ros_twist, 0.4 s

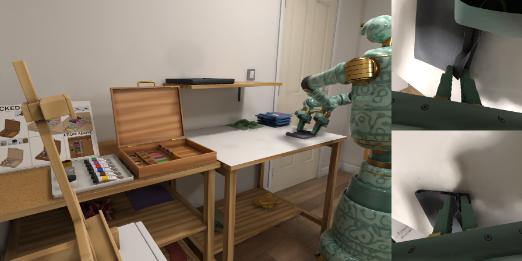R 489 15 25, -6 54 -84, 0 -84 -54, 15. L 382 12 25, 7 54 -84, 1 -84 -54, 15. Base. Camera -501 1449 397, 83 -51 -23, -52 -85 0

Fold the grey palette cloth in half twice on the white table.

right_twist: {linear: {x: 0.002, y: -0.006, z: 0.001}, angular: {x: -0.16, y: 0.00, z: 0.00}}
right_gripper: {position: 0.015}
left_twist: {linear: {x: 0.000, y: -0.007, z: 0.002}, angular: {x: -0.15, y: 0.00, z: 0.00}}
left_gripper: {position: 0.015}
cmd_vel: {linear: {x: 0.000, y: 0.000}, angular: {z: 0.000}}
